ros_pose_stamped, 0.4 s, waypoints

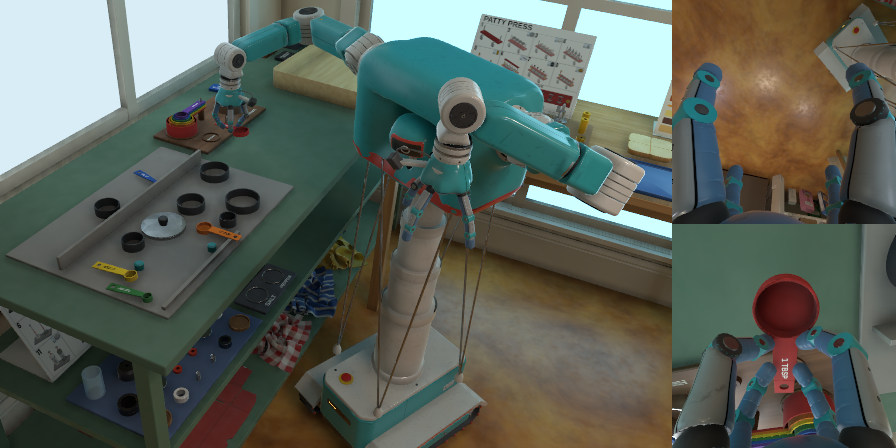R 258 -583 83, 1 -1 -100, 86 -51 2, 27, tips 0 -20 123, 23 0 123, 0 21 122, -20 0 121. L 422 370 366, 1 0 -100, 1 -100 0, 126, tips 0 73 123, 73 0 123, 0 -73 123, -73 0 123. Base. Camera 1152 929 987, -54 -61 -58, -78 63 7
right_pose: {position: {x: 0.2584, y: -0.5834, z: 0.0828}, orientation: {x: 0.870, y: 0.494, z: 0.001, w: 0.009}}
right_gripper: {position: 0.0273}
right_thumb: {thumb_x: 0.0000, thumb_y: -0.0197, thumb_z: 0.1229}
right_index: {index_x: 0.0228, index_y: 0.0000, index_z: 0.1227}
right_middle: {middle_x: 0.0000, middle_y: 0.0210, middle_z: 0.1222}
right_ring: {ring_x: -0.0195, ring_y: 0.0000, ring_z: 0.1215}
left_pose: {position: {x: 0.4219, y: 0.3699, z: 0.3664}, orientation: {x: -1.000, y: -0.004, z: -0.003, w: 0.001}}
left_gripper: {position: 0.1261}
left_thumb: {thumb_x: 0.0000, thumb_y: 0.0727, thumb_z: 0.1231}
left_index: {index_x: 0.0728, index_y: 0.0000, index_z: 0.1231}
left_middle: {middle_x: 0.0000, middle_y: -0.0728, middle_z: 0.1231}
left_ring: {ring_x: -0.0728, ring_y: 0.0000, ring_z: 0.1231}
base: {forward: 0.0000, left: 0.0000, turn_left: 0.000}

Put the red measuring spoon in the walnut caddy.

right_pose: {position: {x: 0.2532, y: -0.6170, z: 0.0831}, orientation: {x: 0.966, y: 0.258, z: -0.006, w: 0.012}}
right_gripper: {position: 0.0124}
right_thumb: {thumb_x: 0.0000, thumb_y: -0.0107, thumb_z: 0.1192}
right_index: {index_x: 0.0100, index_y: 0.0000, index_z: 0.1174}
right_middle: {middle_x: 0.0000, middle_y: 0.0119, middle_z: 0.1182}
right_ring: {ring_x: -0.0102, ring_y: 0.0000, ring_z: 0.1173}
left_pose: {position: {x: 0.4221, y: 0.3700, z: 0.3663}, orientation: {x: -1.000, y: -0.004, z: -0.003, w: 0.001}}
